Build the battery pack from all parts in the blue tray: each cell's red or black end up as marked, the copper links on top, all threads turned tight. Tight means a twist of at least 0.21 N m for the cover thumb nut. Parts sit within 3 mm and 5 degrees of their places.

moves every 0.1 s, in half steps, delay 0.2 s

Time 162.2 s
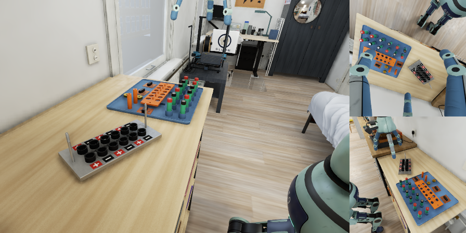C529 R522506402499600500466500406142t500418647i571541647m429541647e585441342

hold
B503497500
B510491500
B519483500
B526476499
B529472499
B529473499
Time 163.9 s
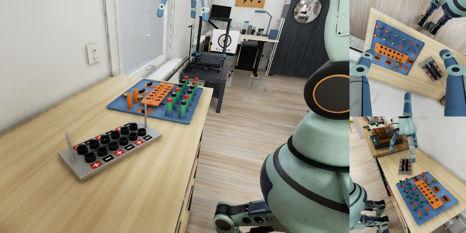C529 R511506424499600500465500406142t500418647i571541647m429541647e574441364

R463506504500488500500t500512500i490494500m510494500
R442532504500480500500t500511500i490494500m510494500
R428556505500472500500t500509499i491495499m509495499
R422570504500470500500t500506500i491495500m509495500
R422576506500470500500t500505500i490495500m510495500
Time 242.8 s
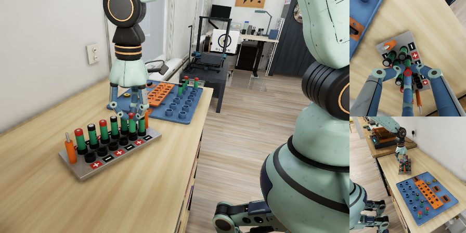C529 R478566366500600500493500400013t500485646i513507647m487507647e547452361

R500512500
R500504500
Rt500510495i487493492m513492492
Rt500511494i485492491m515491491
Rt500509496i488494494m512493494
R500502500500498500500t500503499i496498498m504498498
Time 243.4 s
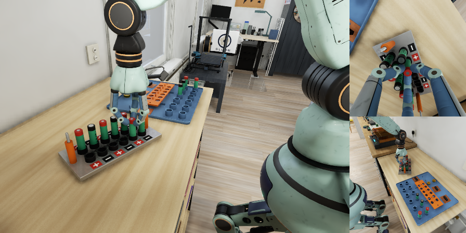C529 R478569366500600500493500400013t500485646i512507646m487507646e546453361

R500500500500496500500t500499500i501501500m499501500
R500500500500496500500t500497500i503502500m497502500
R500500500500496500500t500495500i504502500m496502500
R500492500t500490500i509505500m491505500
R500480500t500493500i507504500m493504500
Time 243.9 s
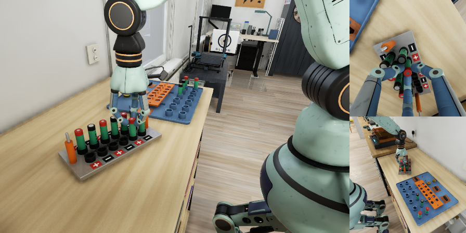C529 R478569366500600500497500400022t500480646i516509647m484509647e546453361

R501464504m496503500
R506454513500498500500i501501500
R519458544
R532468578499498498500
R540480598499496498500
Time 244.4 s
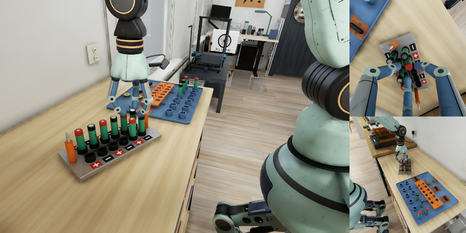C529 R479560370499600500498500400034t500475646i522513647m478513647e552449362

R543492600
R544498602502498499500
R544500602502496499500
R542498602
R542498602502498499500
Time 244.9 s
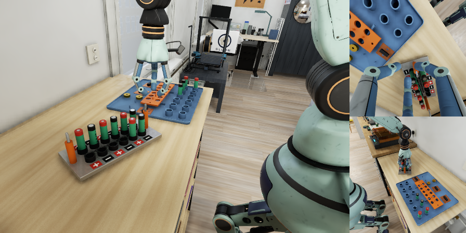C529 R491557398500600499501499400034t500475646i522513647m478513647e558447368

R544500602500496500500
R544502602
R542504602502498499500
R541504600502496499500
R542510598
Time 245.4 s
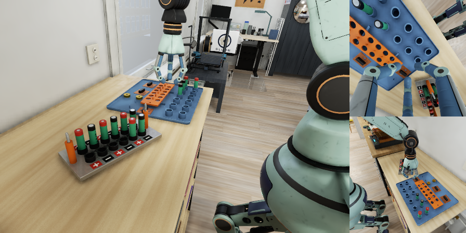C529 R505558429500600499504499400034t500475646i522513647m478513647e559449377

R539516595502498499500
R530528572
R519538544502498499500
R509530520
R502516506
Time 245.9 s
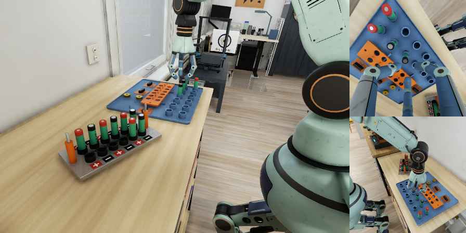C529 R513563448500600499506499400034t500475646i522513647m478513647e556455388

R499506498
hold
hold
hold
hold
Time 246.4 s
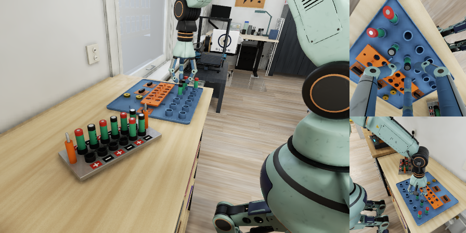C529 R513566448500600500506500400034t500475646i522513647m478513647e556455389

R498514501t500504500i496498500m504497500
R497528499
R497532499t500504500i496497500m504497500
R500526500t500504500i496497500m505498500
R500516500t500504500i496497500m505498500
R500508500t500504500i496498500m505498500
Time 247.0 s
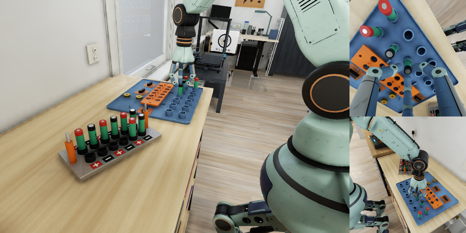C529 R513572448500600500506500400022t500481646i517509647m484509647e554457391

Rt500504500i495498500m505497500
R500496500t500504500i495498500m505497500
R500478500t500502499i497498498m503498498
R498458494t500506496i491494494m510494493
R488444468t500511494i485491490m515491490
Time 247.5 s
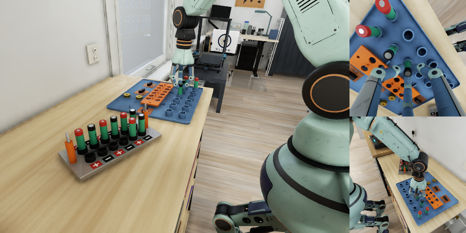C529 R513571448500600500506500400015t500484647i514508647m487508648e554457391

R472440440500504500500t500512494i484491490m516491490
R463448419i485492491
R460460410499504498500
R458468404500506500500
R456472405
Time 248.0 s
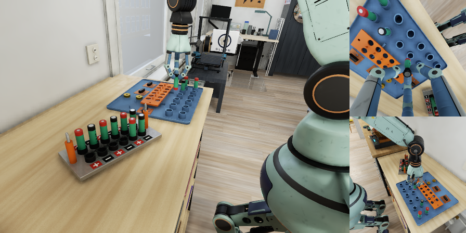C529 R504556429500600501503501400013t500484646i513507646m488507646e558450378

R456474405498504501500
R457476407497504499500
R457476407498504501500
R456476405498506501500
R458478404
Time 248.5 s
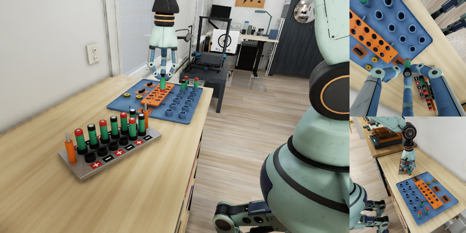C529 R493549405500600501499501400013t500484646i512507646m488507646e561446368

R456478403498504501500
R456480405498506501500
R456486405
R456502405498504501500
R458522409500506500500
